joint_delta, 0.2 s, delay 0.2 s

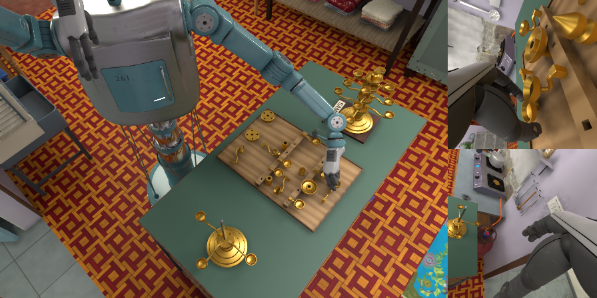R joints 148 20 -80 107 -69 100 -89, 287 -30 1455, 0 0 -100, 100 0 0, 96, tips 15 -12 123, 21 106 124, 4 106 125. L joints 14 47 0 37 114 -42 -121, 432 625 861, 38 29 -88, -81 55 -17, 26, tips 15 -17 124, 15 -74 125, 6 -44 74. Torso joints 445. Base. Camera 909 209 1939, -54 3 -84, 15 99 -7

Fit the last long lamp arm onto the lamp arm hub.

L502500499498499500500491t500494500i500508500m500500500 B500500500
